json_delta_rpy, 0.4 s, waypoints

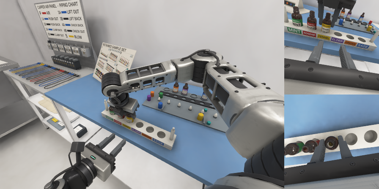R 460 -220 62, 19 -34 -92, -88 -48 0, 32. L 384 -123 45, 43 -88 -17, -90 -44 0, 41. Base. Camera 113 -50 421, 69 -47 -55, -57 -82 0

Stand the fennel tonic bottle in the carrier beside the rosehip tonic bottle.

{"right": {"position": {"x": -0.5, "y": 2.1, "z": -6.1}, "rotation": {"roll": -1.5, "pitch": -0.7, "yaw": 0.0}, "grip": 0.23}, "left": {"position": {"x": -0.1, "y": 0.0, "z": 0.1}}}
